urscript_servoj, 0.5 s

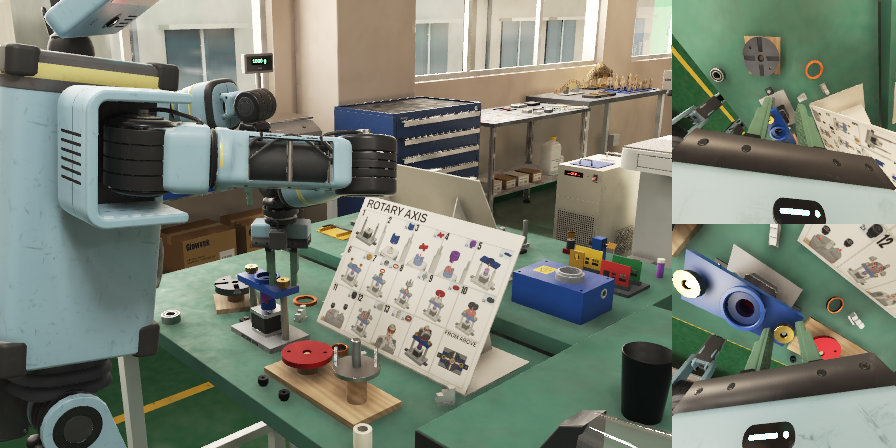R joints 93 24 -103 108 79 -77 -136, 375 -60 144, 0 1 -100, 68 -73 0, 33. L joints 97 32 -86 100 87 -93 -60, 454 128 260, 0 1 -100, 79 -62 0, 33. Torso joints 508. Base. Camera -389 -1135 643, 62 73 -28, 76 -65 -2
servoj([1.6240, 0.4104, -1.7933, 1.8877, 1.3721, -1.3430, -2.3814]) # right
rq_move(180) # right
servoj([1.6882, 0.5520, -1.5005, 1.7473, 1.5263, -1.6243, -1.0446]) # left
rq_move(180) # left
set_torso([0.508])
set_base([0.000, 0.000, 0.0000])

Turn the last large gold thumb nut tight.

servoj([1.6523, 0.4039, -1.8252, 1.8891, 1.3888, -1.3161, -2.7388]) # right
rq_move(212) # right
set_base([0.000, 0.000, 0.0001])
